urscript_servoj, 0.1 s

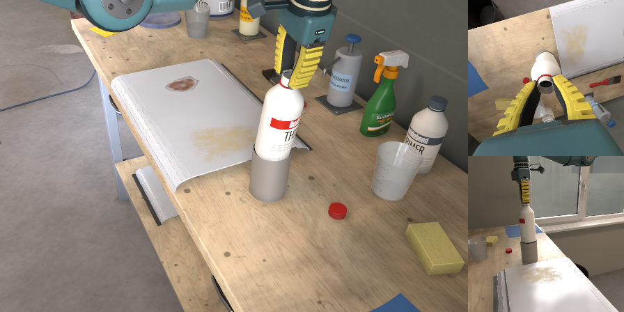R joints -9 35 14 56 9 -104 11, 526 60 288, 0 16 -99, 0 99 16, 23. Torso joints 629. Camera 111 -490 645, 39 68 -62, 89 -46 4
servoj([-0.1578, 0.6144, 0.2426, 0.9858, 0.1596, -1.8147, 0.1968])
rq_move(192)
set_torso([0.629])

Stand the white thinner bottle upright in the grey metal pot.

servoj([-0.1606, 0.6170, 0.2341, 0.9755, 0.1503, -1.8006, 0.1947])
rq_move(241)
